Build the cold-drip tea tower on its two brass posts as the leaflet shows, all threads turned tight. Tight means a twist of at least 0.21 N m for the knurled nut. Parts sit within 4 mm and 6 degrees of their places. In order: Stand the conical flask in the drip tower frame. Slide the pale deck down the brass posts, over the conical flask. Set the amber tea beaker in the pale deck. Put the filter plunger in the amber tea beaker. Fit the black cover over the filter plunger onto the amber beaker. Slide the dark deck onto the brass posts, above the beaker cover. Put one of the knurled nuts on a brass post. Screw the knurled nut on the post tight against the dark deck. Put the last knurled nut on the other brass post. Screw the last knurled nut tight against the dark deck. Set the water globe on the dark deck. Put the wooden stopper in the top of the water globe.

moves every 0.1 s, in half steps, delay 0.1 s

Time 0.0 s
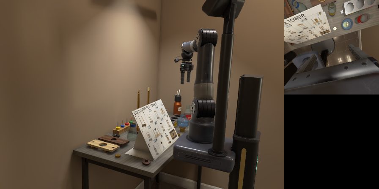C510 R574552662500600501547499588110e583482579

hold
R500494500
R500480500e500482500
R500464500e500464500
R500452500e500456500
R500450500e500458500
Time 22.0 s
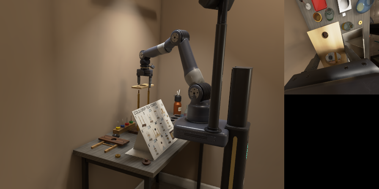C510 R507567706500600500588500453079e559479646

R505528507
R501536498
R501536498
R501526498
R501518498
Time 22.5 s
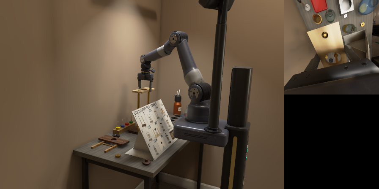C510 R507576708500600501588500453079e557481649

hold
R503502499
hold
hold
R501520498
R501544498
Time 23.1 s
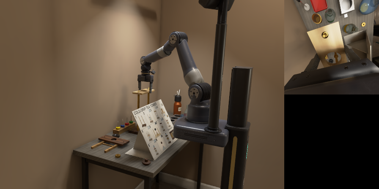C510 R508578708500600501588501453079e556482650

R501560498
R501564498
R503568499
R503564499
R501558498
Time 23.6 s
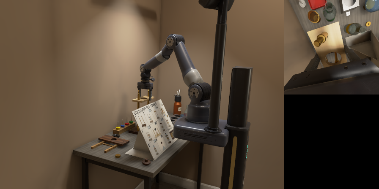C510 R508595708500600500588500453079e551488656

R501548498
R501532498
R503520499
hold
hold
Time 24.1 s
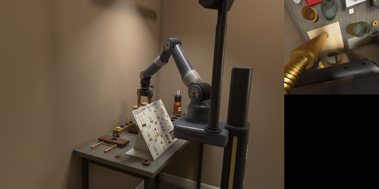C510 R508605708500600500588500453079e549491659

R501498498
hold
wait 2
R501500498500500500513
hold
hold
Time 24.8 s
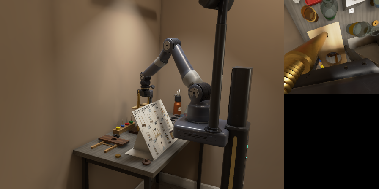C510 R508606707500600500588500453092e549491659

R502498501
R502484501
R503458502
R504430500
R503410499
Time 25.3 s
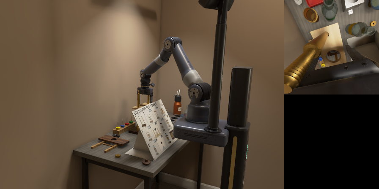C510 R508597708500600500588500453092e552488656

R500400500
R500398500
R503406502497496501500
R508418507495486502500
R515440527491474504478
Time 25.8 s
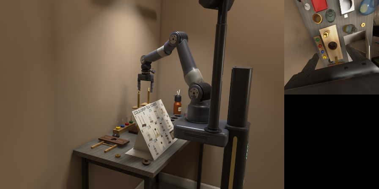C510 R508572708499600499590500457092e558481649

R524466555485462505500
R529500579479452504500
R527532594476444505500
R519558596480452503500
R510576591490472501500
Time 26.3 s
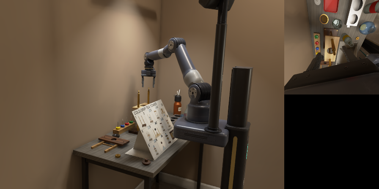C510 R514574729500598481600500498070e556496669

R501590579497490501500
R496598567500498500500
R494606552
R494612535
R495614520
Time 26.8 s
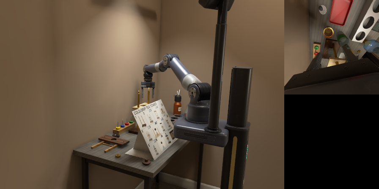C510 R514601746501598479600500503070e550521686

R498608508
R499590502
R501568498
R501540498
R502516497
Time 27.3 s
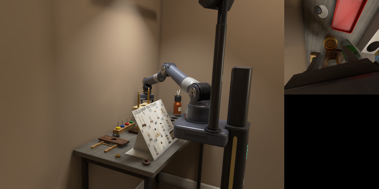C510 R513623748501598479600500503070e549534690

hold
hold
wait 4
R501496498
hold
hold
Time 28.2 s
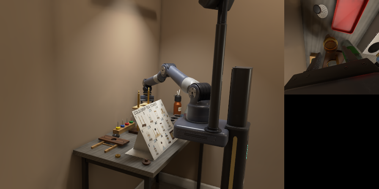C510 R513624747501598479600500503070e548533690

hold
R499524497
R499546497
R499550497
R501536498
R501518498
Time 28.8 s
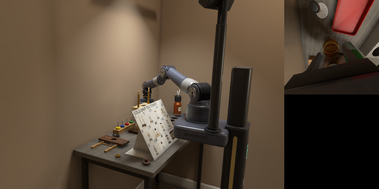C510 R513632747501598479600500503070e548540692

hold
R501498498
hold
R501498498500500500466
hold
hold
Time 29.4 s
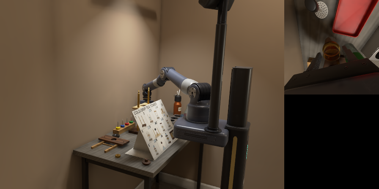C510 R513634747501598479600500503062e548540692

hold
hold
hold
R501492498
R503468499
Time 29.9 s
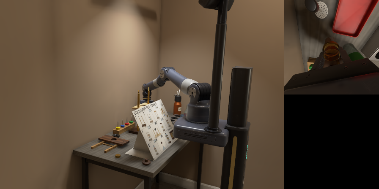C510 R513634747501598479600500503049e548540692

R504438500
R504406500
R503384499
R501372498
R501372498
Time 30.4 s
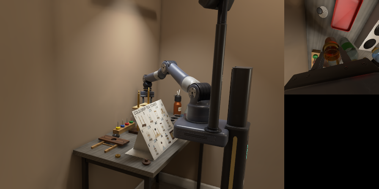C510 R513608747501598479600500503049e550525688

R498370499
R498370496
R487374486
R474380474500496500500
R460394449500474500500
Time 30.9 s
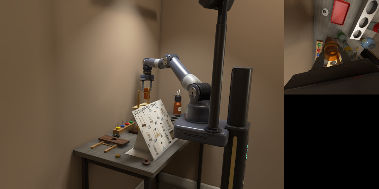C510 R510574745501598480600500504049e550515682

R452418427500448500500
R457452402500428500500
R470484386500416500500
R493518383500412500500
R511542387498414499500
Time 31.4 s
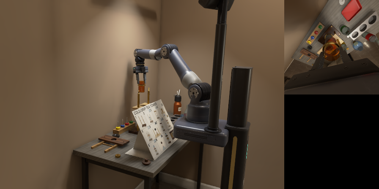C510 R501565719514598485576499565049e546496663

R526556406497434501500
R531562430497454501500
R523558460500476500500
R511548485
R502526497
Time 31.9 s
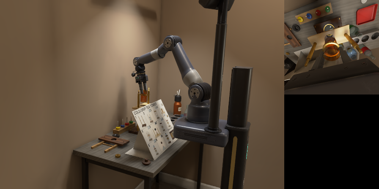C510 R506580703518598491546499589049e549488654

hold
hold
R503498499
R503500499
R501508498
R501516498498502499500
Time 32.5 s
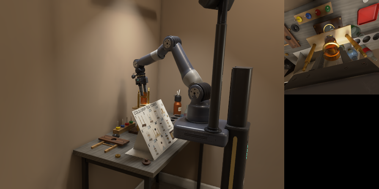C510 R506582703518598491547500588049e548488654

R501518498
R501514498
R501508498
hold
hold
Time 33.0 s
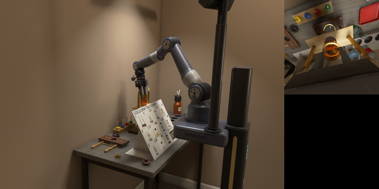C510 R506586703519598490548500588049e547490655

hold
R503520499
R503542499
R503548499
R500540500
R501532498
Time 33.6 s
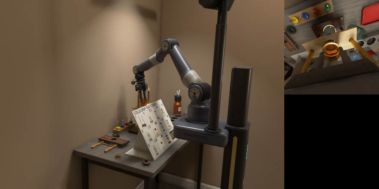C510 R506595703519598490548500588049e544493658

R501520498
R503508499
hold
hold
R503500499500500500513
hold
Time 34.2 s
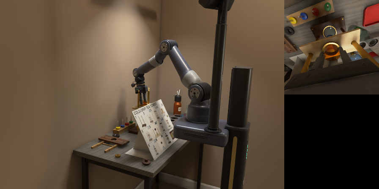C510 R506598703519598490548500588048e544494658

hold
hold
R501482498
R500454500
R499426502501502503500
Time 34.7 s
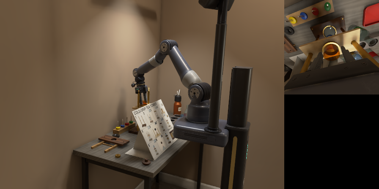C510 R506596703519598490548500588061e545493657

R498406508504506505500
R492408526505508507473
R486428554506510510500
R483458587506512513500
R485488611508514514500
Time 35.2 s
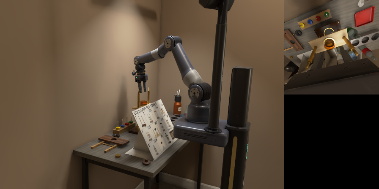C510 R503574712511599493553500585045e549490658

R492510624510514515500
R499524624512514516500
R509532622513516514500
R515540619513516514500
R522548616514514515500
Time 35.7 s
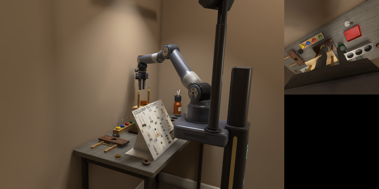C510 R502579745498600501565500576034e549507676

R529558611514514515500
R533570599514514512500
R534584586514514512500
R530594565511510509500
R523600541507506504500
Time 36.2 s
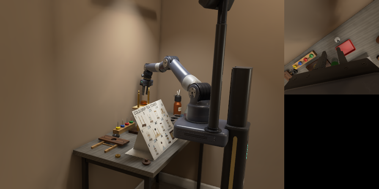C510 R510598772487598514574500567034e553526689

R513592521503502502500
R507572508
R504544500
R502518497
hold
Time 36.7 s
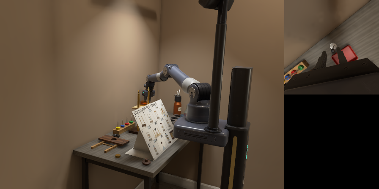C510 R513617776486598516575500566034e553535693

hold
R504514498
R506532497
R505538496
R501532498
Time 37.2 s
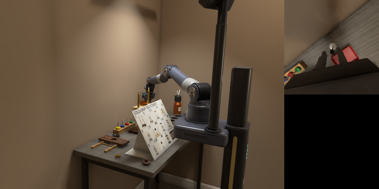C510 R513623776486598516575500566034e553537694

R501526498
R501520498
R501510498
hold
hold
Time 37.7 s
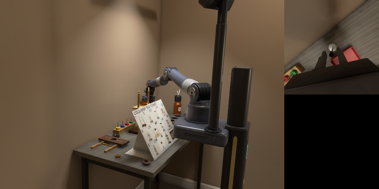C510 R513628776486598516575500566034e553541694

hold
R501498498500500500465
hold
hold
hold
hold
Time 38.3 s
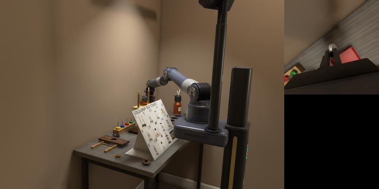C510 R513628776486598516575500566012e553541694

hold
R503480499
R503452499
R503420499
R500396496
R494380487
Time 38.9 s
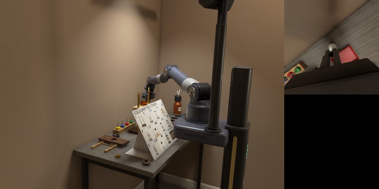C510 R513618776486598516575500566012e554535693

R486372476500498500500
R480376463500496500500
R474384448500492500500
R469396429500490500500
R467412412500490500500
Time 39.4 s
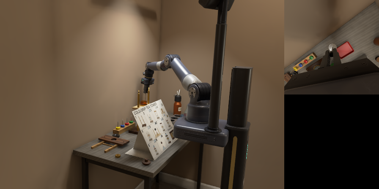C510 R508583767486598516572500569012e554510681

R469426397500492500500
R475440387498492499500
R480452381498490499500
R490462377500490500500
R500470374499492502500
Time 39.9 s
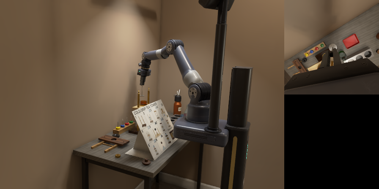C510 R501567738485598515566499575012e556487659

R510476372497492501500
R518484384498494499500
R522492397
R521506427
R514522460
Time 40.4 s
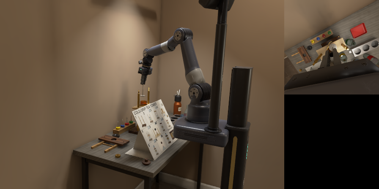C510 R504563707484598514562499578012e566474639

R506524485
R502512497
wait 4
R502500501
hold
hold
